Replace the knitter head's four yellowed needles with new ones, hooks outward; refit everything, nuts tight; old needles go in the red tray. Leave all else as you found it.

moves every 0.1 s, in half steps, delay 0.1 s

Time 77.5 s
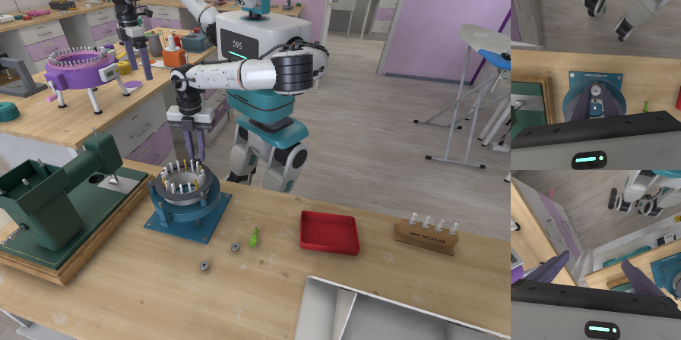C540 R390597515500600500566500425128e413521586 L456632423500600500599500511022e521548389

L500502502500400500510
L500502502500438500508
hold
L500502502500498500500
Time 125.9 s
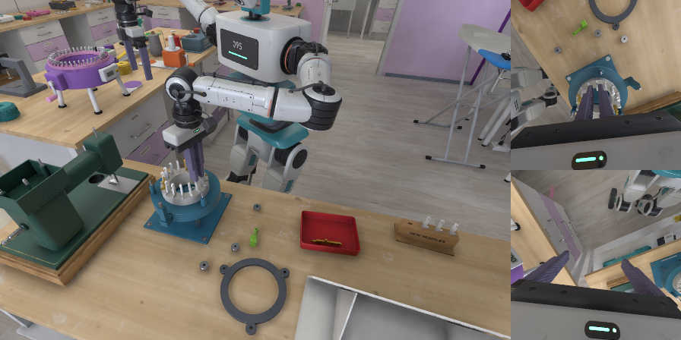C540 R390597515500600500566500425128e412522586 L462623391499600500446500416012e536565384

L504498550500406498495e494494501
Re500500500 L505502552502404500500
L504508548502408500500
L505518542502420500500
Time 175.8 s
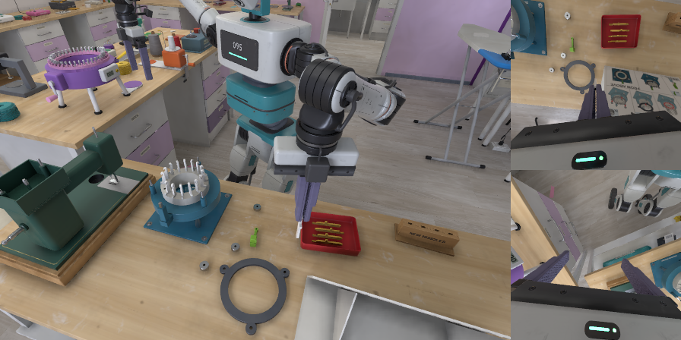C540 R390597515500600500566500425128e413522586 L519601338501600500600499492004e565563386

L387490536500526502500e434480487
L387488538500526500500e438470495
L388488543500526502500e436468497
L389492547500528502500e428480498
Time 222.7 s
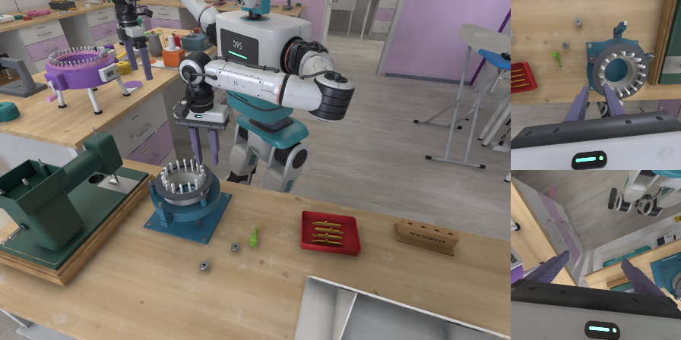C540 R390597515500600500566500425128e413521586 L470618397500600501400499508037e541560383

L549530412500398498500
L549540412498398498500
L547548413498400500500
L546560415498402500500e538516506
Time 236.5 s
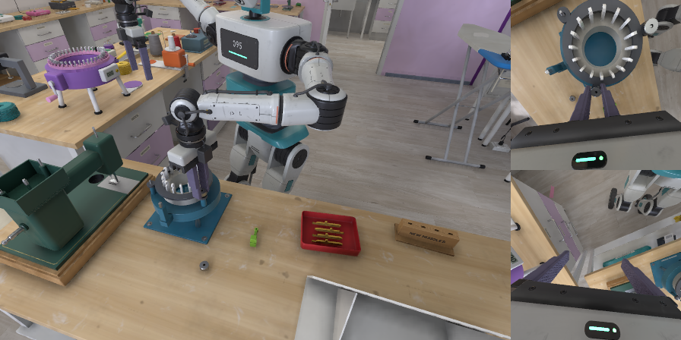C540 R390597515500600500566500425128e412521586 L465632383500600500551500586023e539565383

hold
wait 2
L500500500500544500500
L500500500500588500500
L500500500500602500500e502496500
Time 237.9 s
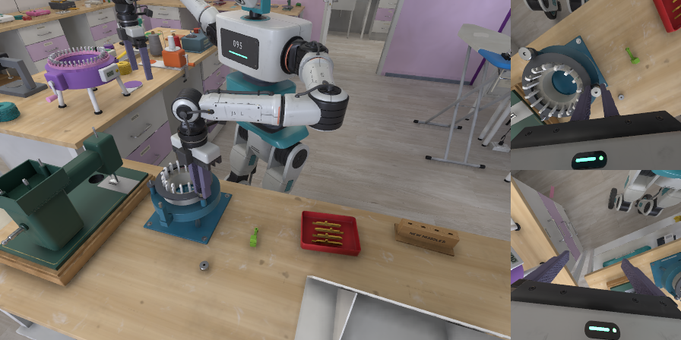C540 R390597515500600500566500425128e412521586 L466633383501600500565500424022e540566383

L492500500500602502500e498494498
L490500500500604502500e498498502
L490500500500604502500e496500501
L490500502500602502500e498498500
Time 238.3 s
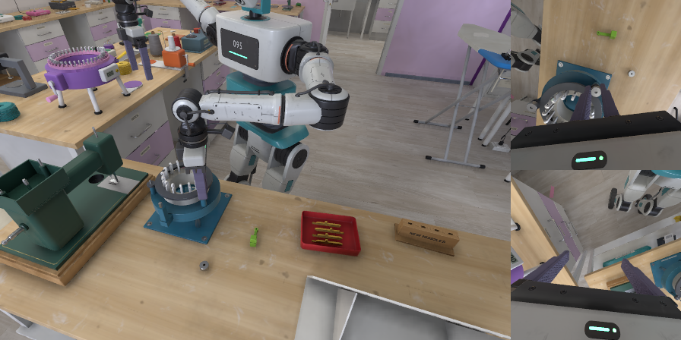C540 R390597515500600500566500425128e412521586 L466633383501600500492500400022e540565383

L490498502502602502500
L491498504502604502500
L491498506502604502500
L491498506502604502500
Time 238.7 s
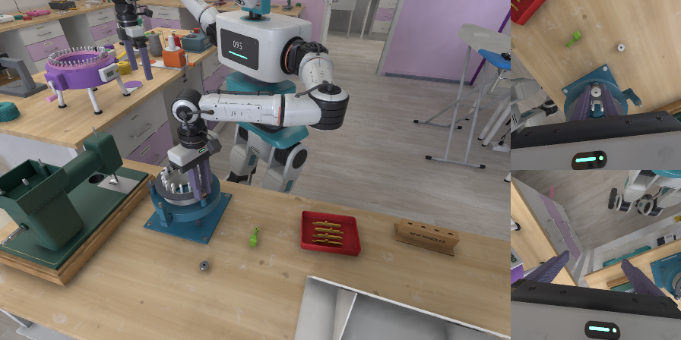C540 R390597515500600500566500425128e413521586 L466633382501600499424500435022e540566383

L491498508502604502500e496498499
L491498508502602502500e496496499
L493498507502602502500e496498503
L494498509502604500500e496498501
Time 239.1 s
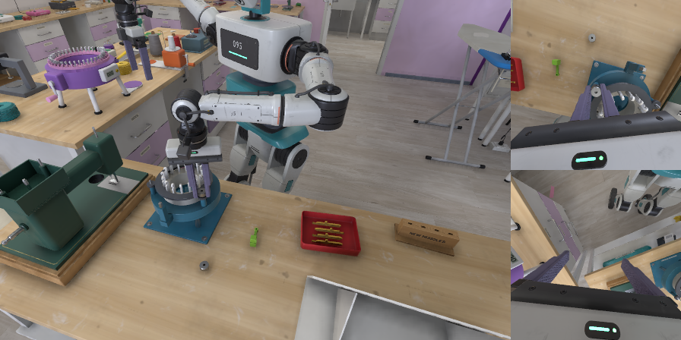C540 R390597515500600500566500425128e412521586 L465633382500600499400500507022e540565383

L496498509502604500500e496498501
L496498509502604500500e496502499
L498498509502604500500e498500502
L500498508502604500500e498496500
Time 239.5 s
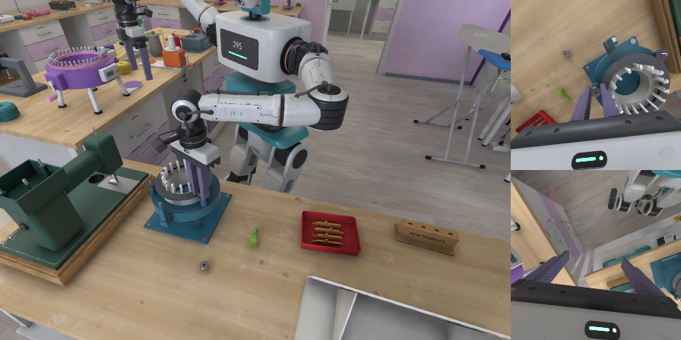C540 R390597515500600500566500425128e413521586 L465633382499600499435500576022e540565383

L499498506502596498510
L499498506502558498508
L501498504502520500500
L501498504
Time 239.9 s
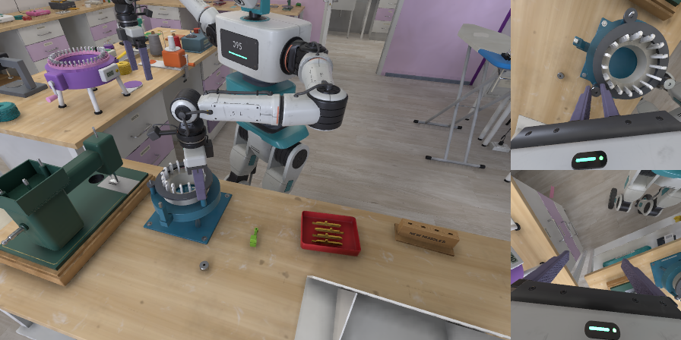C540 R390597515500600500566500425128e413521586 L464633383500600500475500597022e540565383

hold
hold
L500500500500492498500
L500500502500456500500
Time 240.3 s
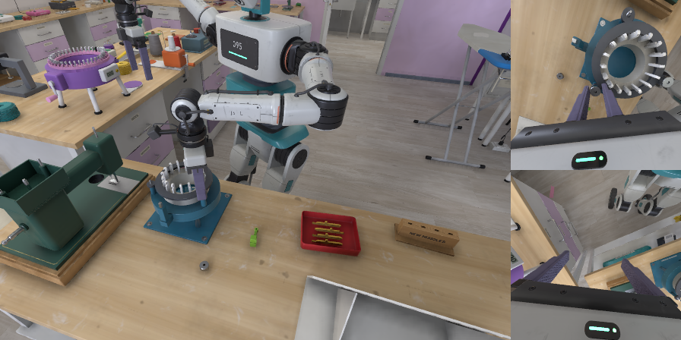C540 R390597515500600500566500425128e413521586 L465632383500600500475500597030e540565383

L500500500500418500500
L500502500500400500500
L500500500500398500500e500498498
L500500500500398500500
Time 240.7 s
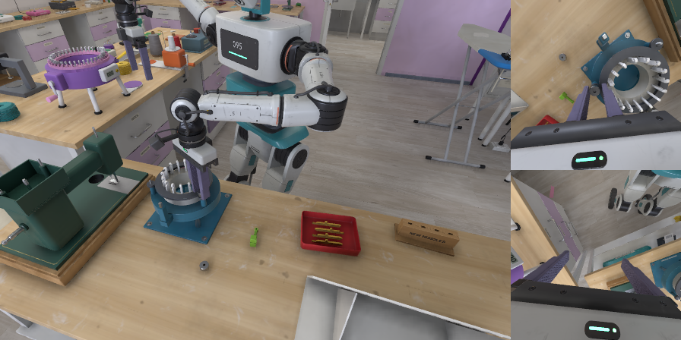C540 R390597515500600500566500425128e413521586 L465633383500600500418500557030e540566383

L500500500500398500500
L500500500500398500500e500498498
L500500500500398500500
L500500500500398500500
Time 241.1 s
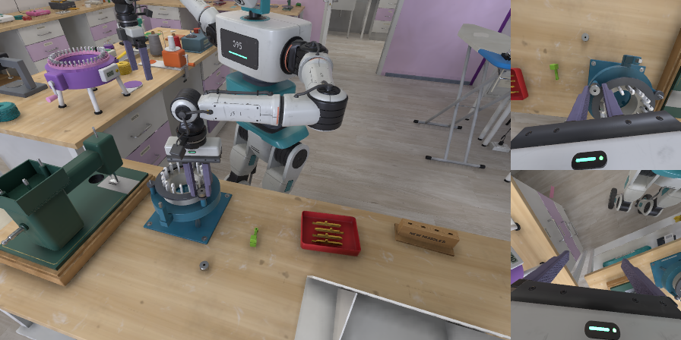C540 R390597515500600500566500425128e412521586 L465632383500600500402500482030e540566383

L500500500500398500500e500498498
L500500500500396500500
L500498500500396500500
L500500500500398500500e500498498
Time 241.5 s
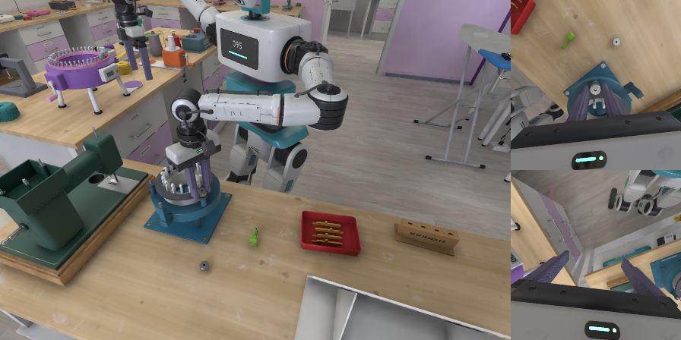C540 R390597515500600500566500425128e412521586 L465632383500600500443500418030e540566383

L500500500500398500500
L500500500502398500500
L500500500502398500500e500498498
L500500500500398500500
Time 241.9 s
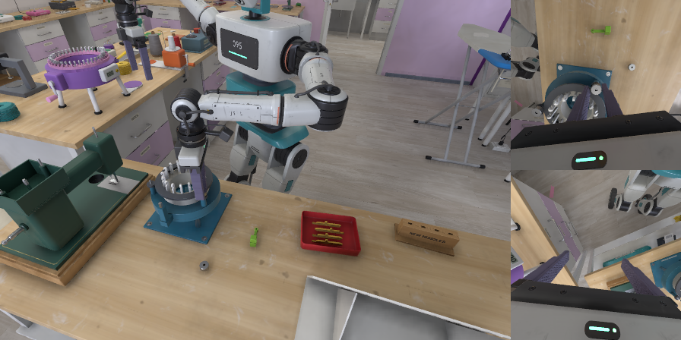C540 R390597515500600500566500425128e412521586 L465632383500600500518500402030e540565383

L500500500500398500500
L500500500500398500500
L500500500500398500500e500496498
L500500500500398500500
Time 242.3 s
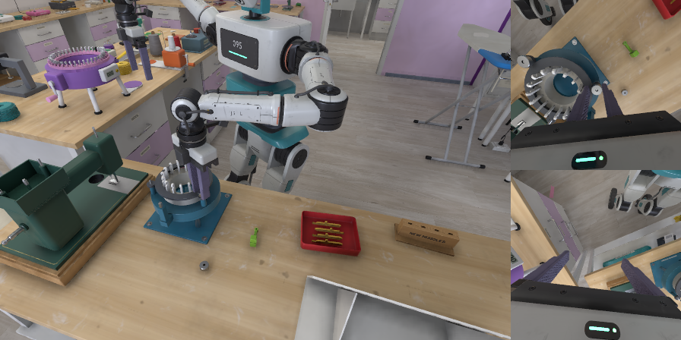C540 R390597515500600500566500425128e412521586 L465633383500600500582500443030e540565383

L500500500500398500500
L500500500500398500500e500498498
L500500500500404500500
L500500500500440500500
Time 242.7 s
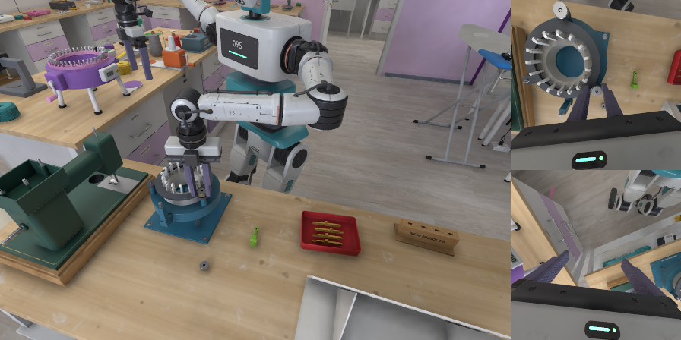C540 R390597515500600500566500425128e412521586 L465632383500600499600500507030e540565383

hold
hold
L500500500500500500470
hold
hold
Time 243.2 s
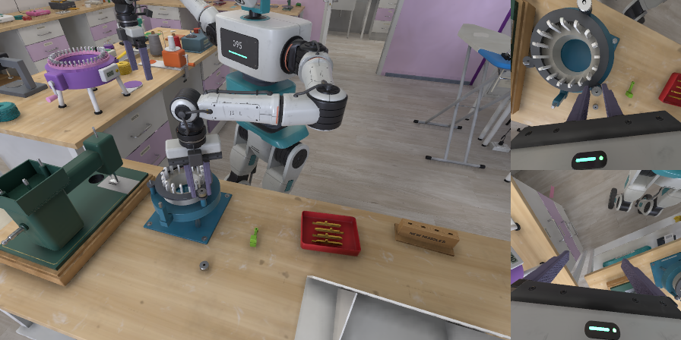C540 R390597515500600500566500425128e412521586 L465633383500600500597500525030e540565383

hold
hold
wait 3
L496500499500544502500
L496500499500588502500
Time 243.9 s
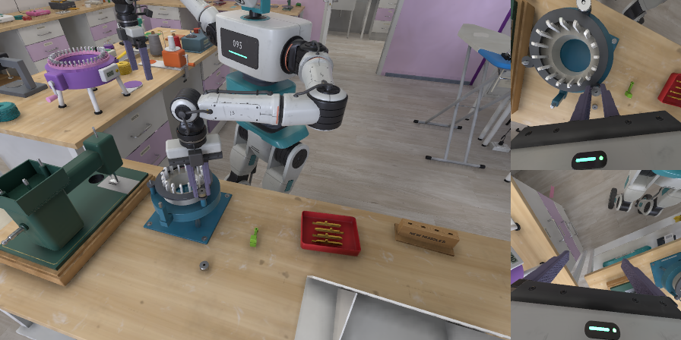C540 R390597515500600500566500425128e412521586 L465633383501600500597499525022e540565383

Re502500500 L496500499500602502500e500496500
L496500499500604502500
L494500499502604502500
L494500499502604502500
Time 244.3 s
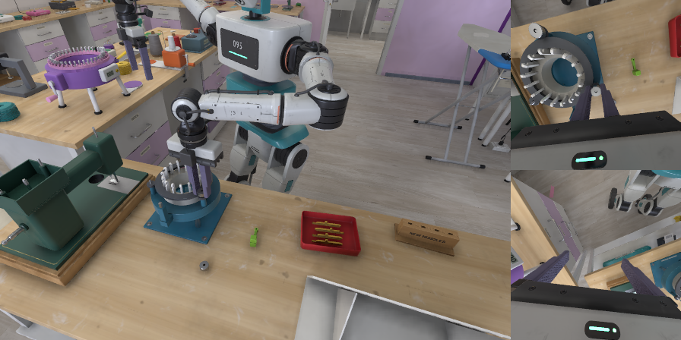C540 R390597515500600500566500425128e413521586 L465633383500600499585499447022e540566383

L494498499500604502500e498498498
L494498501500604502500
L492498502500606502500
L492498502500606502500e500498498
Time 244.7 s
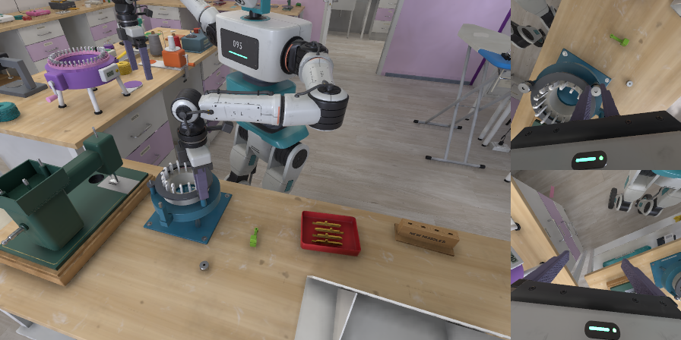C540 R390597515500600500566500425128e413521586 L466633383501600500532500405022e540566383

L492498502500604502500e498496502
L493498504502604502500e498500500
L493498504502604502500e498500502
L493498504502604502500e496498501
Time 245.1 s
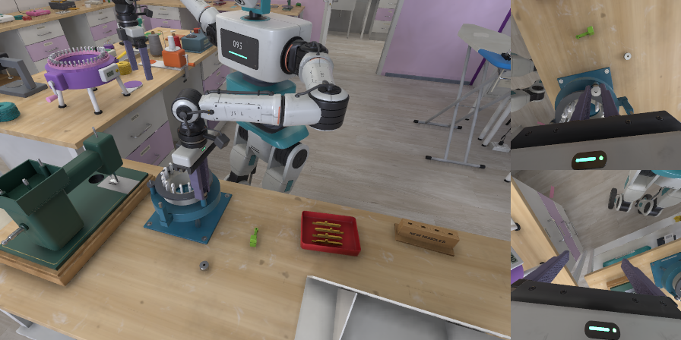C540 R390597515500600500566500425128e413521586 L466633382501600500447500415022e540565383

L493498506502606502500e498496500
L493498506502606502500
L493498506502604500500
L495498505502604500500
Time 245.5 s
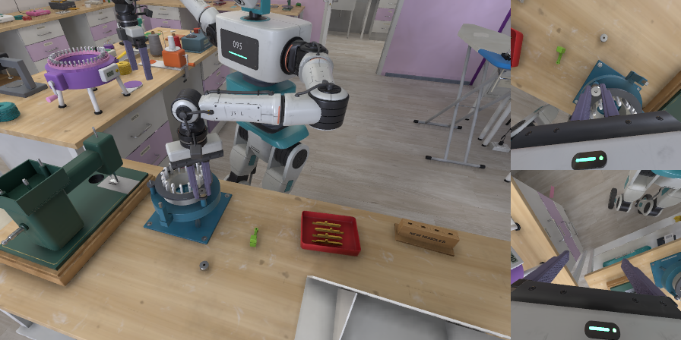C540 R390597515500600500566500425128e413521586 L465633382500600500403500478022e540565383

L495498505502606500500
L495498505502606500500e498498498
L495498505502604500500
L497498505502604500500
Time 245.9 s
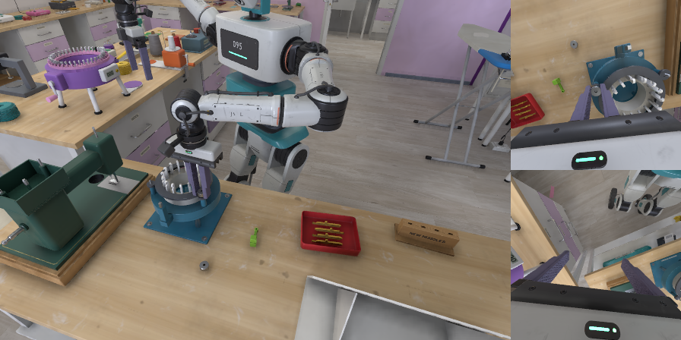C540 R390597515500600500566500425128e413521586 L465633382500600500415501553022e540566383

L497498505502604500500e500498498
L497498505502598500510
L497498505502562500508
hold
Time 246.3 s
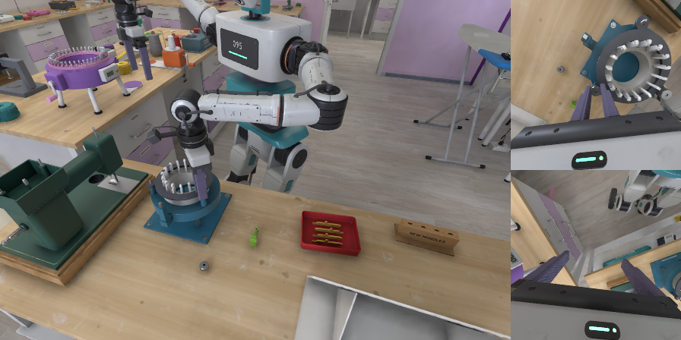C540 R390597515500600500566500425128e413521586 L465633383500600500472501596022e540566383

hold
L500498500500494500500
L502500500500458500500
L502500500500418500500e502498498
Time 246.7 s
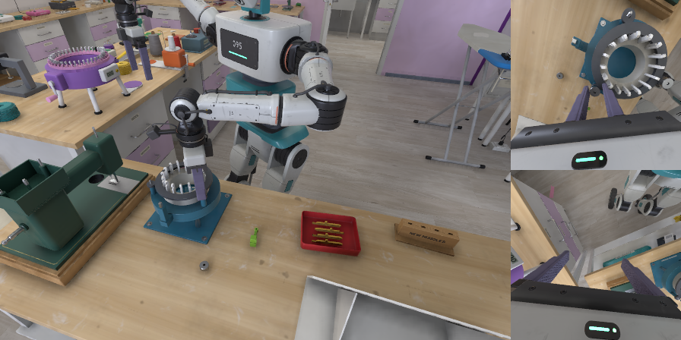C540 R390597515500600500566500425128e413521586 L464632383500600500469500595031e540566383

L500500500500400500500
L500500500500398500500
L500502500500398500500e500498498
L500500500500396500500
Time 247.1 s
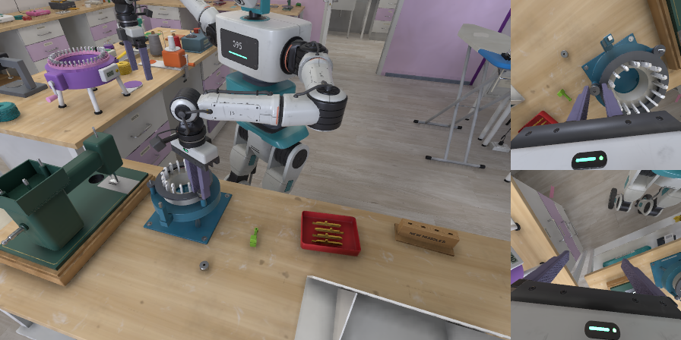C540 R390597515500600500566500425128e413521586 L465632383500600500413500549030e540566383

L500498500500396500500
L500500500500398500500e500500498
L500500500500398500500
L500500500500398500500
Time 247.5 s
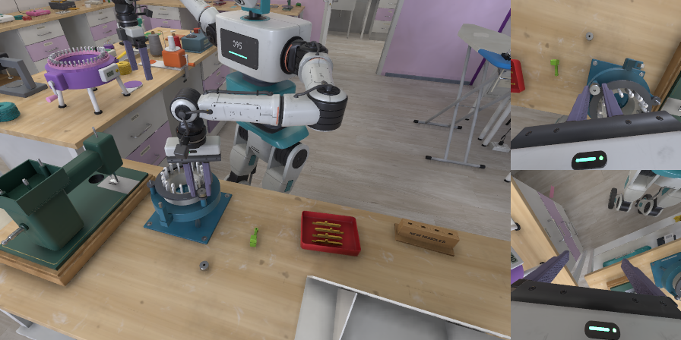C540 R390597515500600500566500425128e413521586 L465632383500600500404500472030e540566383

L500500500500398500500e502496500
L500500500500398500500
L500500500500398500500
L500502500500398500500
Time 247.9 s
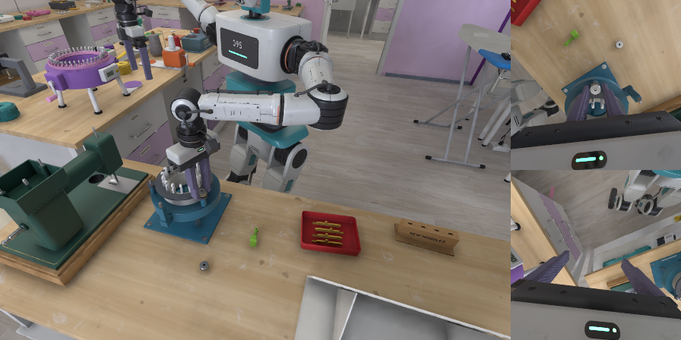C540 R390597515500600500566500425128e412521586 L465632383500600500451500413030e540566383

L500500500500398500500e500496498
L500500502500398500500
L500500500500398500500
L500500500502398500500e500498498
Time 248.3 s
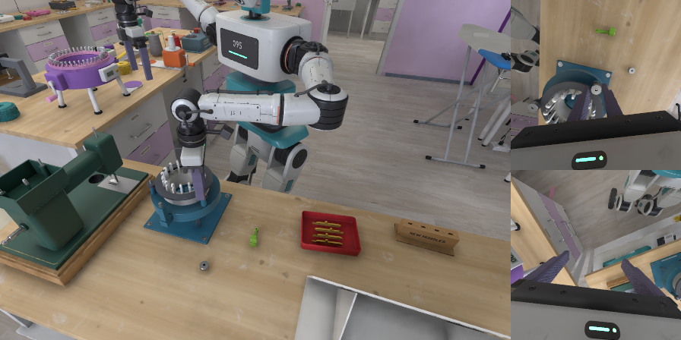C540 R390597515500600500566500425128e413521586 L465632383500600499527500404030e540566383

L500500500502398500500
L500500500500398500500
L500500500500398500500
Re502500500 L500500500500396500500e500496500
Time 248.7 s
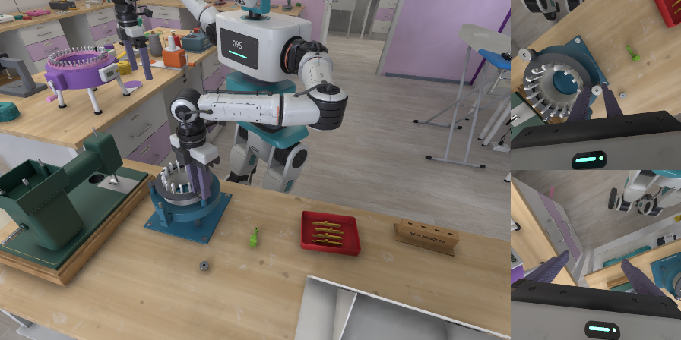C540 R390597515500600500566500425128e413521586 L465632383500600500587500451030e540566383

L500500500500396500500
L500498500500406500500
L500500500500442500500
L500502500500480500500
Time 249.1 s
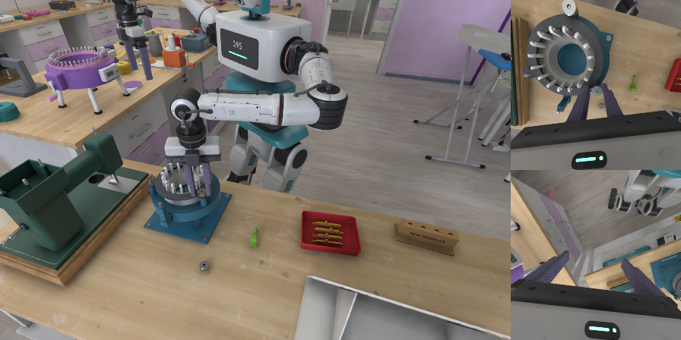C540 R390597515500600500566500425128e413521586 L465632383500600500598500521030e540566383

hold
L500500500500500500470
hold
hold
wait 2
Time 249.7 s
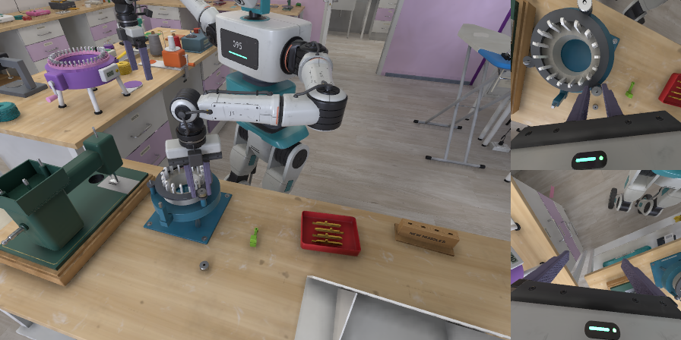C540 R390597515500600500566500425128e413521586 L465633383500600500597500525030e540566383

hold
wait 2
L496500499500542502500
L496500499500584502500e502498498
L496500499500598502500
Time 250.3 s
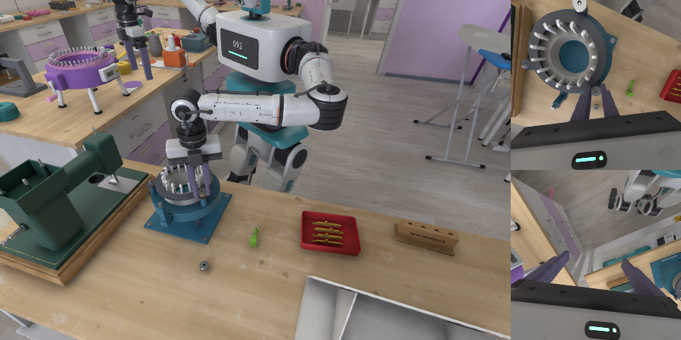C540 R390597515500600500566500425128e413521586 L465633383501600500600499503022e540566383

L496500499500598502500
L494498499500598502500e500498498
L494498499500598502500
L494498499500600502500
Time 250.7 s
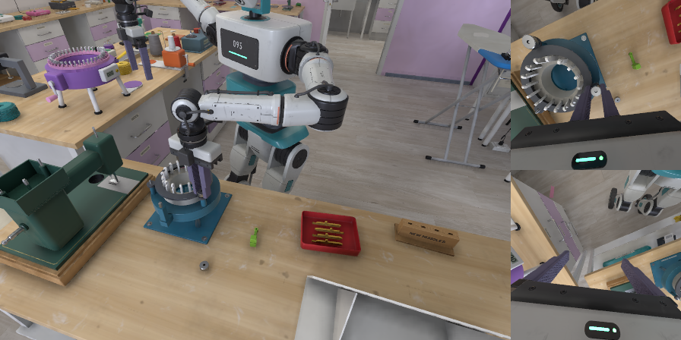C540 R390597515500600500566500425128e413521586 L465633383501600500576499435022e540565383

L494498501500600502500e500498498
L492498502500598502500
L492498502502600502500
L492498502502600502500
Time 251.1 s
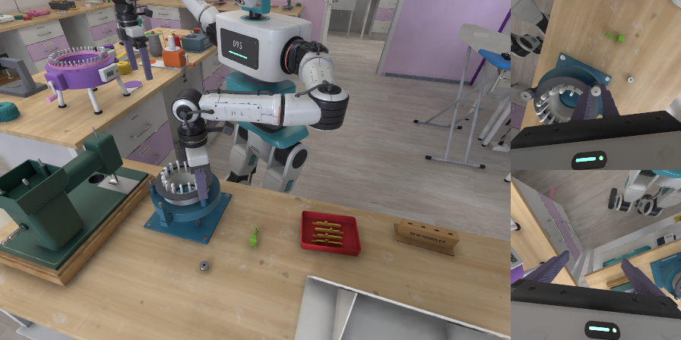C540 R390597515500600500566500425128e413521586 L466633383500600499512499401022e540566383

L492498502500600502500e498496498
L493498504500600502500e498496498
L493498504502598502500e498500498
L493498504502598502500e498500500
